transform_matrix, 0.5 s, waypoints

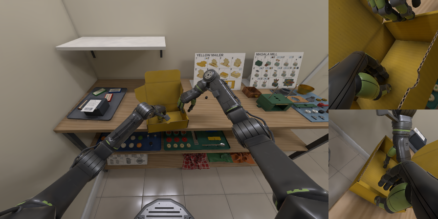R 572 -128 96, 0 2 -100, -17 99 2, 21, tips 15 29 125, 21 65 125, 4 64 125, -12 64 121, -28 67 109. L 578 14 21, 14 -9 -99, -89 42 -16, 11, tips 15 -35 125, 21 -60 125, 4 -60 125, -12 -61 122, -28 -63 109. Base. Head 0 43. Camera 102 0 542, 73 0 -68, 0 -100 0
right matrix: -0.986 -0.166 -0.003 0.572 -0.166 0.986 0.016 -0.128 0.000 0.017 -1.000 0.096; gripper: 0.021; thumb: 0.015 0.029 0.125; index: 0.021 0.065 0.125; middle: 0.004 0.064 0.125; ring: -0.012 0.064 0.121; little: -0.028 0.067 0.109
left matrix: -0.428 -0.894 0.135 0.578 -0.904 0.419 -0.089 0.014 0.023 -0.160 -0.987 0.021; gripper: 0.011; thumb: 0.015 -0.035 0.125; index: 0.021 -0.060 0.125; middle: 0.004 -0.060 0.125; ring: -0.012 -0.061 0.122; little: -0.028 -0.063 0.109
base: 0.000 0.000 0.000
head: 0.001 0.751

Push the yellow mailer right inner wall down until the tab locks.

right matrix: -0.986 -0.166 -0.006 0.580 -0.166 0.986 0.017 -0.137 0.003 0.018 -1.000 0.088; thumb: 0.015 0.029 0.124; index: 0.021 0.065 0.126; little: -0.027 0.067 0.109
left matrix: -0.427 -0.895 0.127 0.577 -0.904 0.420 -0.079 0.016 0.017 -0.149 -0.989 0.006; gripper: 0.020; thumb: 0.013 -0.025 0.126; index: 0.022 -0.060 0.126; middle: 0.004 -0.060 0.126
